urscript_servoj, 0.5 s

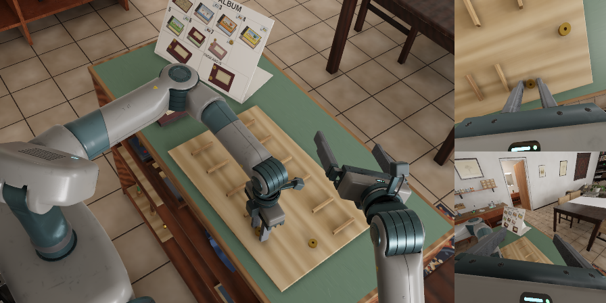R joints 66 47 -31 116 -92 60 21, 643 -140 408, 52 80 -28, 76 -59 -28, 128. L joints 87 12 -96 103 -95 84 79, 523 -40 24, 0 0 -100, -22 -98 0, 37. Torso joints 683. Camera 43 -453 1159, 40 47 -78, 79 -62 3
servoj([1.1567, 0.8279, -0.5387, 2.0275, -1.6064, 1.0498, 0.3593]) # right
rq_move(0) # right
servoj([1.5193, 0.2098, -1.6788, 1.8030, -1.6515, 1.4672, 1.3794]) # left
rq_move(182) # left
set_torso([0.683])

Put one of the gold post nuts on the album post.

servoj([1.5568, 0.2299, -1.6488, 1.8227, -1.6066, 1.4973, 1.4043]) # left
rq_move(226) # left
